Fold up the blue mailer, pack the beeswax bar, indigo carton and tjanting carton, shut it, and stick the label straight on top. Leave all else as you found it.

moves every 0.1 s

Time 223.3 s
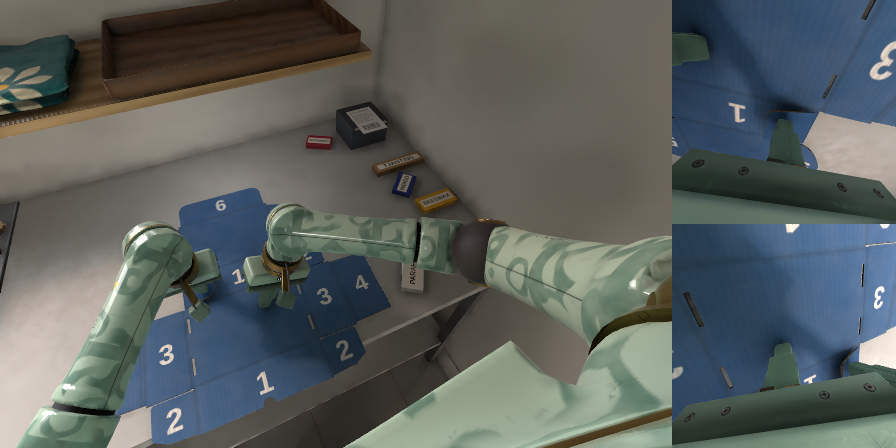C551 R466655324465593485416462462000e554594315 L435648327492597524407502462000e430602244

L493478456496500499500e493516469
L489486451496500499500e491515464
L486495449496500499500
L486501448496500498500
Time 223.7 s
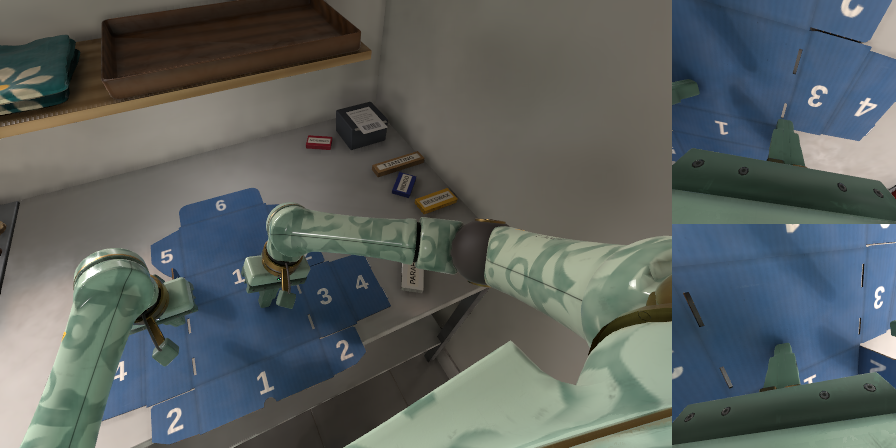C551 R466655324465593485416462461000e554594315 L431643307494598520407502462000e427608229

L486506447496500498500
L486509448496500499500
L487512448495500499500
L489514448495500499500
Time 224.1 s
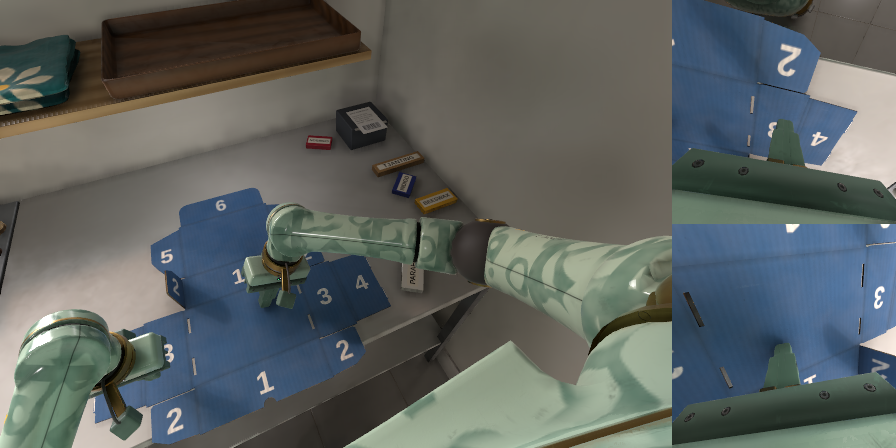C551 R466655324465593485416462461000e554594315 L426647285496599515407502462000e424611210

L491516449496500499500
L493518453496500498500
L495516470
L498514489
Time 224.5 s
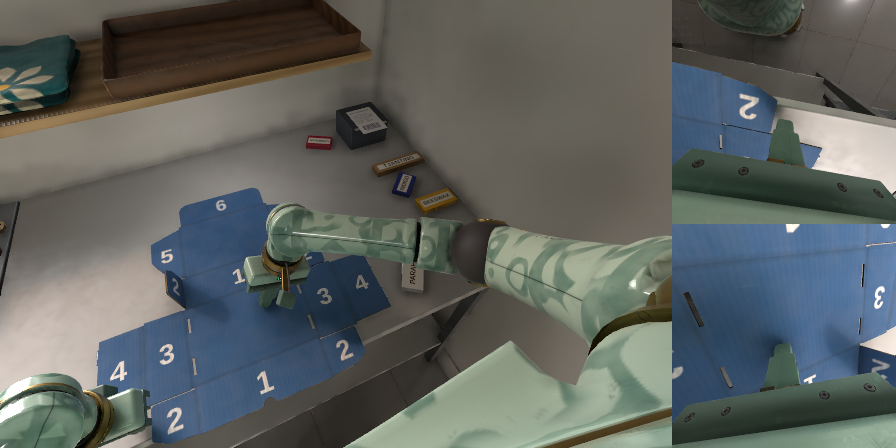C551 R466655324465593485416462461000e554594315 L424653270498599511407502462000e421610193

L499511499
L500509501
hold
hold
L502505501
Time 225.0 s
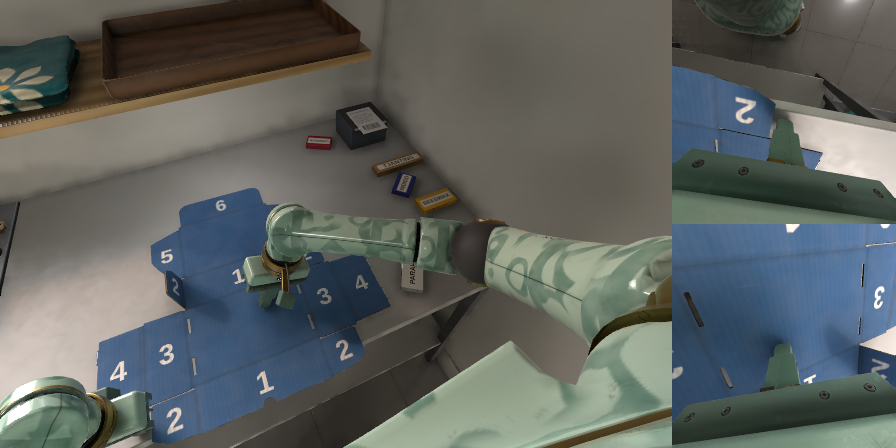C551 R466655324465593485416462461000e554594315 L423655269497599511407502462000e421610192

L505504502
L507503503
L510503504
L509503504
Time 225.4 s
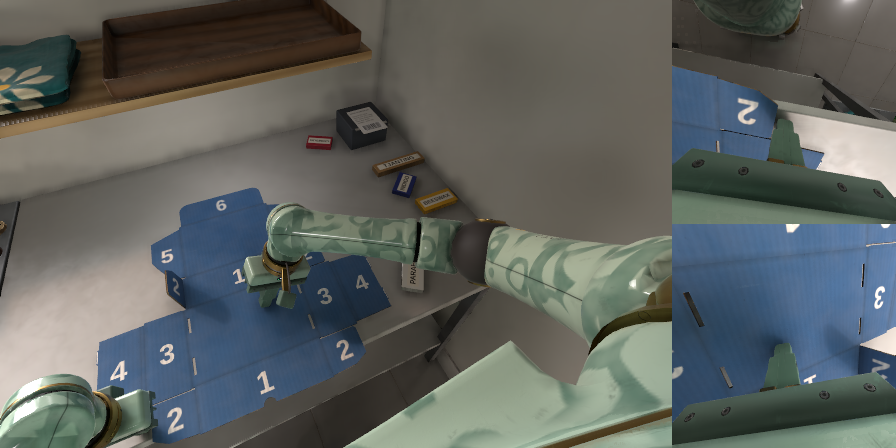C551 R466655324466593485416462461000e554594315 L425655270496599510407501462000e422610193

L508502504
L506498503
L505494503
L505489504
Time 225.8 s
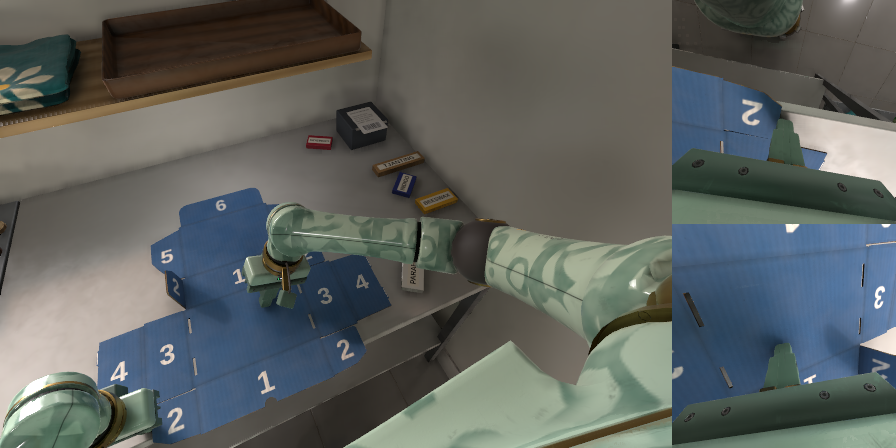C551 R466655324466593485416463461000e555594315 L426655270496599510407500462000e423611193

L506486504501500499500
L508483505
L510480506
L515478508
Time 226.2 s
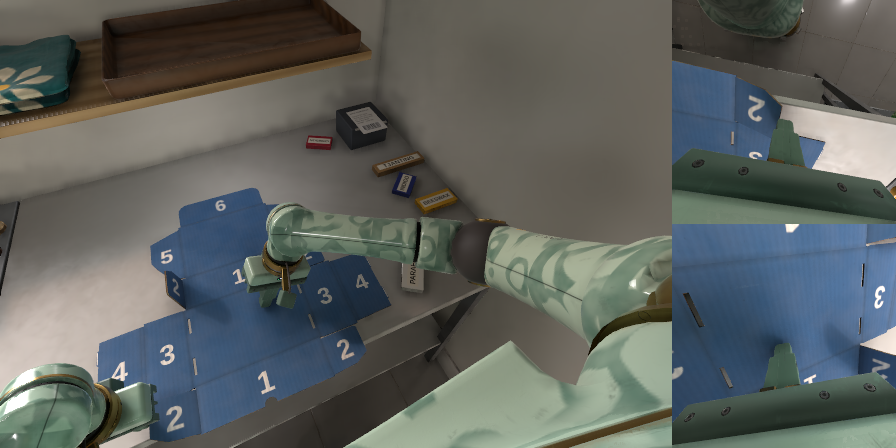C551 R466655324466593485416463461000e554594315 L428647271496599510407500462000e424611196

L519479510
L525482513
L529487515
L532493515
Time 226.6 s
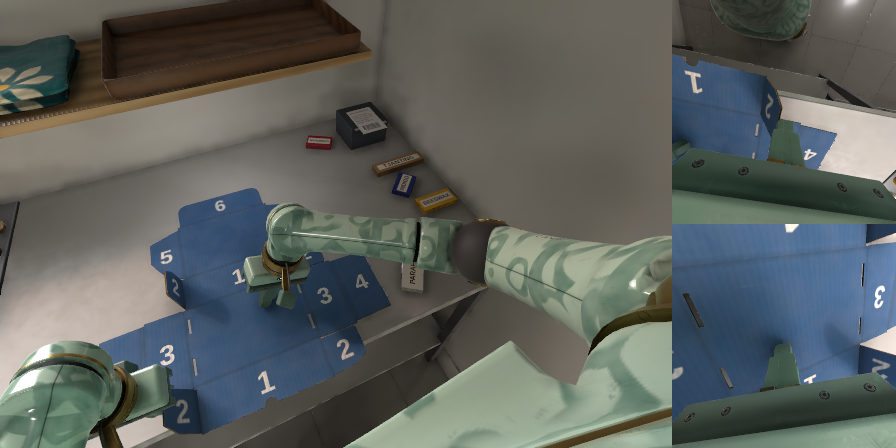C551 R466655324466593485416462461000e554594315 L437640274497599510407501462000e430613203

L531498514
L530506513
L527512512
L522517510
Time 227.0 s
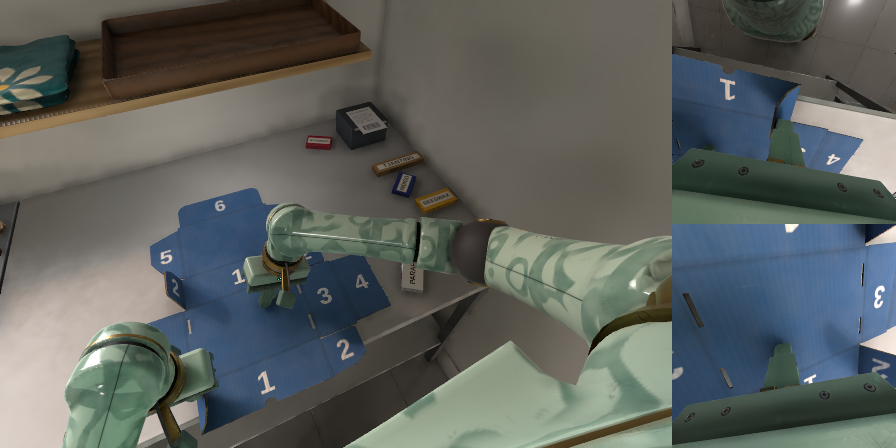C551 R466655324466593485416462461000e554594315 L449642280497599510407501462000e436615209

L516521508
L511524505
L507523503
L502515502
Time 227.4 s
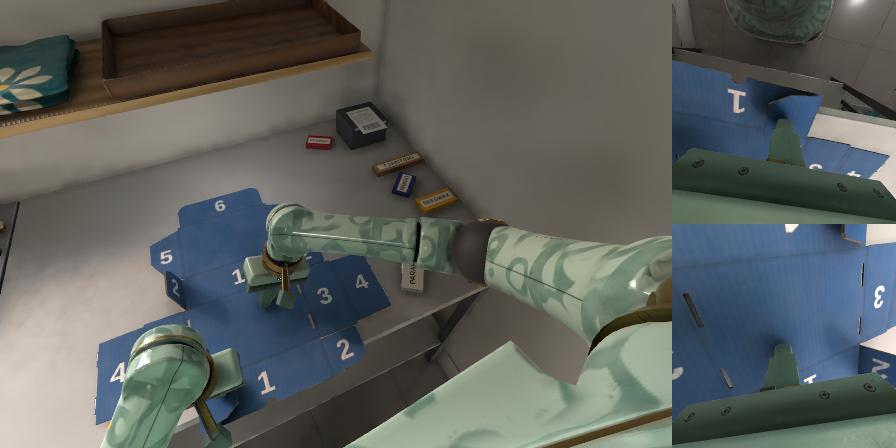C551 R466655324466593485416462461000e554594315 L455650282497599510407501462000e435614210

L500506501500502500516
L501495501502514502500
L502488502503527505517
L502484502504535507500
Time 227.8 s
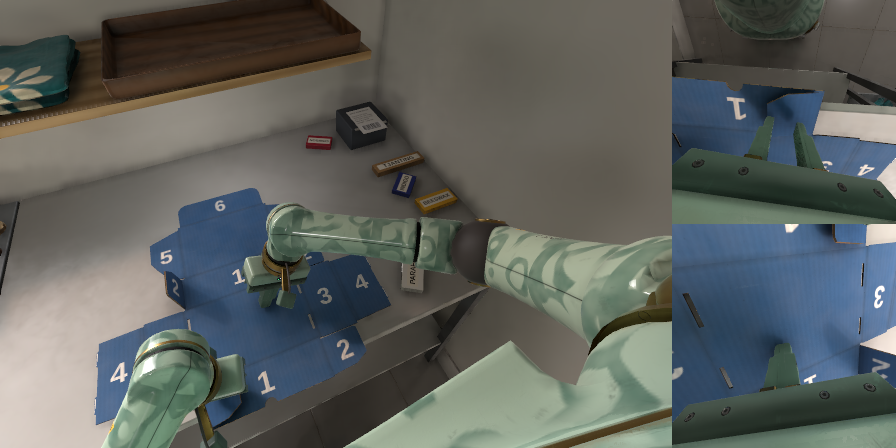C551 R466655324466593485416462461000e554594315 L456650282496599514402498481031e431614210

L503483502503536508516
L504484500503535509500
L505485499502535510515e480493508
L507489496502535510500
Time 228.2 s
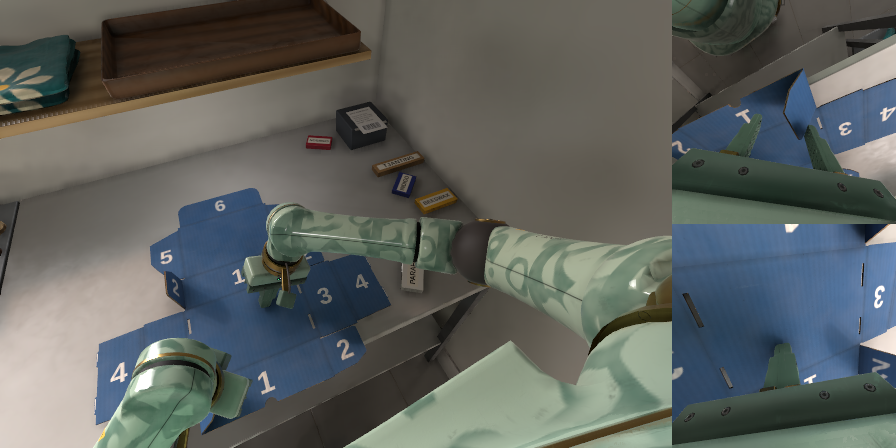C551 R466655324466593485416462461000e554594315 L458643282492597522406485532063e423611213

L508494493502534510516
L508501491501534511500
L506507492501534512515
L505512493501534513500
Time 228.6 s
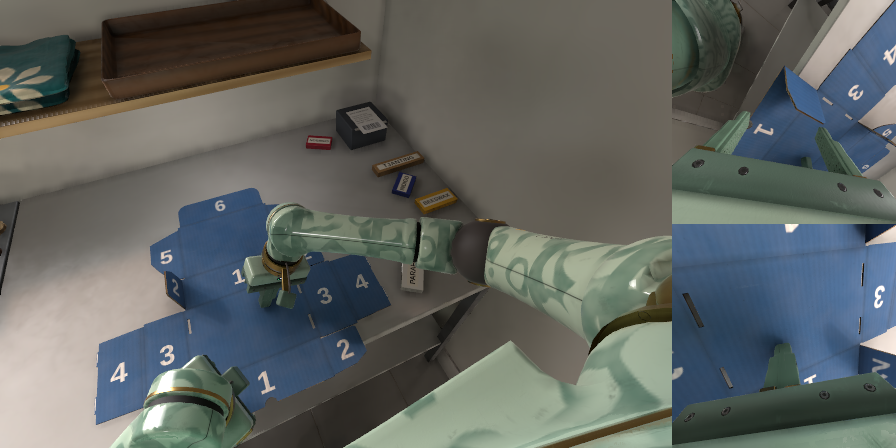C551 R466655324466593485416462461000e554594315 L461642279488595529437470571094e416608215

L503513494500531513500
L502508496500520508500
hold
hold
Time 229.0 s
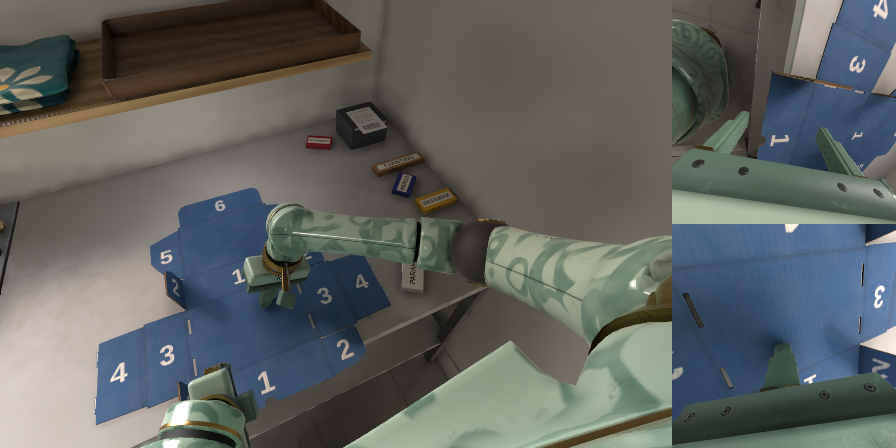C551 R466655324466593485416462461000e554594315 L462646277486593534465463586094e412605216

hold
hold
L499501501
hold
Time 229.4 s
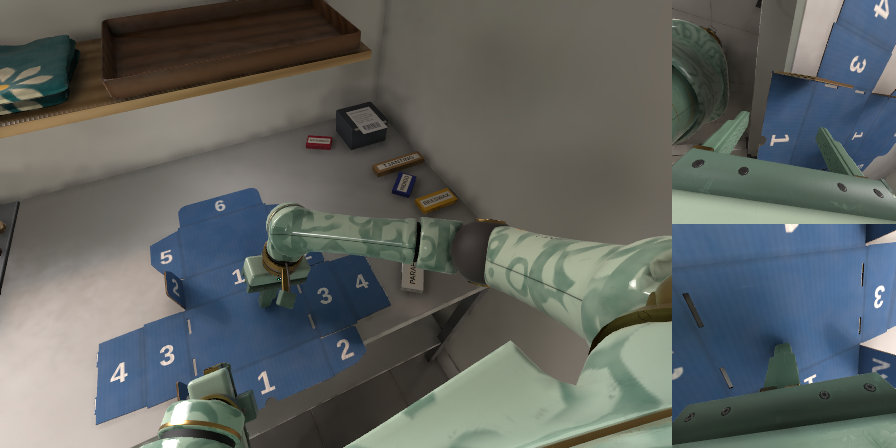C551 R466655324466593485416462461000e554594315 L462646277486593534464464586094e412605216

hold
L499500501
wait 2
L499513506502500501500
L499525512503500502500
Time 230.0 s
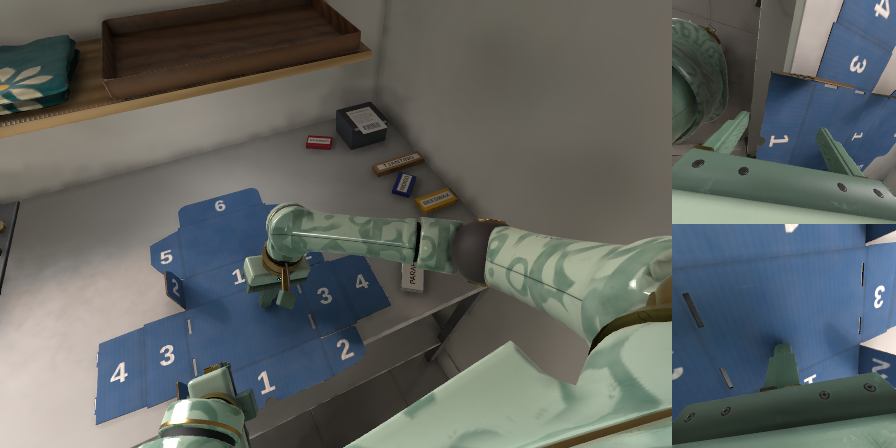C551 R466655324466593485416462461000e554594315 L462648278486593534464463586094e412605216

L497528516503500501500
L495522516503500501500e497496510
L493510515
L494499513
